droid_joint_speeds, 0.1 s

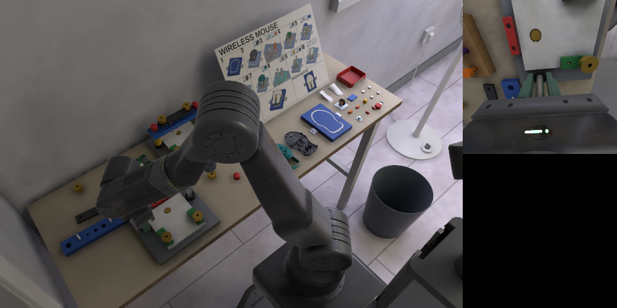R joints -47 36 91 0 53 136, 429 298 41, 0 0 -100, -100 -1 0, 26. Torso joints 365. Base. Camera -125 396 945, 51 -38 -77, -62 -79 -2

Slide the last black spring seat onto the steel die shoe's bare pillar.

[0.00, 0.00, 0.00, 0.00, 0.00, 0.00, 1.00, 0.000, 0.000, 0.000, 0.00]
